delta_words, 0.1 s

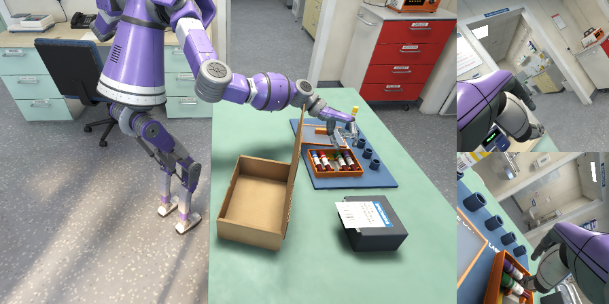R 376 549 676, 24 82 -52, 93 -35 -12, 20, tips 16 24 125, 15 74 126, 7 44 74, -10 40 66. L -265 382 1672, 31 82 48, -45 57 -69, 16, tips 15 -25 124, 15 -68 126, 6 -43 75, -10 -40 66. Base. Camera 626, 0 65 76, 100 0 0

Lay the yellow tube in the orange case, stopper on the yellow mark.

R right 11 up 15 away 45 tipaway 16 cw 12 tipright 11 open 1t500500500i500498499m500500500r500500499 L down 1 tipaway 0t500500500i499500500m500500500r500500500 B500500500
